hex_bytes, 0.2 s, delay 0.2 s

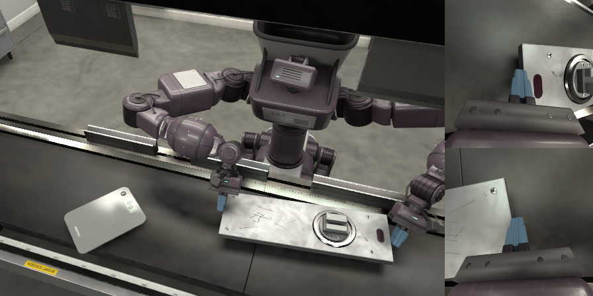R -6 954 676, -19 79 -59, -97 -7 21, 0. L 502 956 554, -45 72 -53, -88 -27 39, 0. Camera 1006, 0 72 70, 100 0 0

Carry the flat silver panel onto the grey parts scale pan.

8349A17E77E380C816FFB86397E8A17F07F6812FC6
